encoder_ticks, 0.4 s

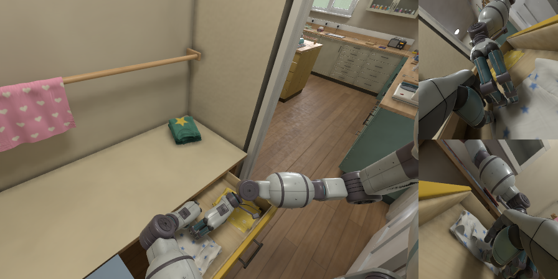R joints 13 29 -42 102 72 -35 -75, 461 57 730, 34 37 -86, 4 91 41, 19, tips 21 39 153, 30 79 154, 6 79 154. L joints 14 22 -22 93 76 -62 -88, 534 43 728, 26 -33 -91, 4 94 -33, 20, tips 21 -38 153, 30 -78 155, 6 -78 154. Torso joints 563. Base. Camera 226 414 1526, 46 -64 -61, -75 -65 12
2192,2374,1568,3206,2867,1655,1197,19,21,39,153,30,79,154,6,79,154,2207,2295,1794,3102,2909,1347,1044,20,21,-38,153,30,-78,155,6,-78,154,563,0,0,2048

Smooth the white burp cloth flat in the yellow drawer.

2193,2374,1568,3203,2871,1655,1193,25,23,33,154,30,79,154,6,79,154,2208,2286,1787,3101,2902,1353,1049,20,23,-37,153,30,-78,155,6,-78,155,563,0,0,2048
